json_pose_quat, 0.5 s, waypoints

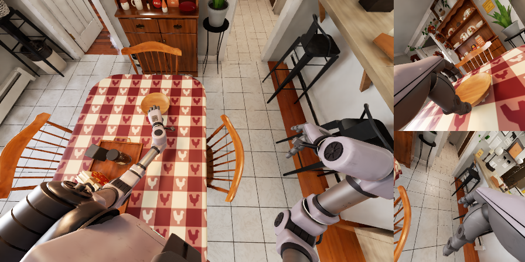R 522 -204 1168, 0 0 -100, 100 0 0, 96, tips 15 -12 123, 26 105 124, 5 106 125, -16 106 122, -40 102 103. L 471 467 871, 40 44 -81, -53 -60 -59, 63, tips 15 -8 124, 24 -85 125, 5 -86 125, -14 -85 122, -36 -86 109. Base. Head 30 67. Camera 210 29 1632, 34 20 -92, 50 -87 0
{"right": {"position": [0.522, -0.204, 1.168], "rotation": [0.000, -0.707, -0.707, 0.000], "gripper": 0.096, "thumb": [0.015, -0.012, 0.123], "index": [0.026, 0.105, 0.124], "middle": [0.005, 0.106, 0.125], "ring": [-0.016, 0.106, 0.122], "little": [-0.040, 0.102, 0.103]}, "left": {"position": [0.471, 0.467, 0.871], "rotation": [0.290, -0.888, 0.338, -0.115], "gripper": 0.063, "thumb": [0.015, -0.008, 0.124], "index": [0.024, -0.085, 0.125], "middle": [0.005, -0.086, 0.125], "ring": [-0.014, -0.085, 0.122], "little": [-0.036, -0.086, 0.109]}, "base": [0.000, 0.000, 0.000], "head": [0.523, 1.169]}

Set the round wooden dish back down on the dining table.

{"right": {"position": [0.522, -0.203, 1.168]}, "left": {"position": [0.469, 0.464, 0.905], "rotation": [0.271, -0.894, 0.341, -0.106], "gripper": 0.062, "thumb": [0.015, -0.007, 0.124], "index": [0.024, -0.086, 0.125], "ring": [-0.014, -0.086, 0.122], "little": [-0.037, -0.086, 0.109]}, "head": [0.522, 1.167]}
